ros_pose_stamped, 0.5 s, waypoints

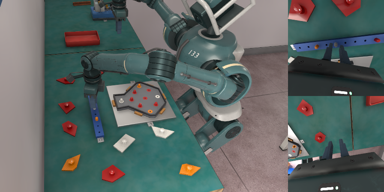R 328 -383 173, 0 0 -100, 1 -100 0, 22. L 516 21 47, 0 0 -100, -34 -94 0, 22. Base. Camera 588 813 762, -26 -72 -64, -96 28 8
right_pose: {position: {x: 0.3284, y: -0.3829, z: 0.1726}, orientation: {x: 1.000, y: 0.005, z: 0.000, w: 0.001}}
right_gripper: {position: 0.0216}
left_pose: {position: {x: 0.5161, y: 0.0210, z: 0.0475}, orientation: {x: -0.985, y: 0.172, z: -0.002, w: 0.001}}
left_gripper: {position: 0.0224}
base: {forward: 0.0000, left: 0.0000, turn_left: 0.000}

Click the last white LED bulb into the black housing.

right_pose: {position: {x: 0.3287, y: -0.3827, z: 0.1724}, orientation: {x: 1.000, y: 0.005, z: -0.001, w: 0.001}}
left_pose: {position: {x: 0.5161, y: 0.0211, z: 0.0292}, orientation: {x: -0.985, y: 0.172, z: -0.001, w: 0.001}}
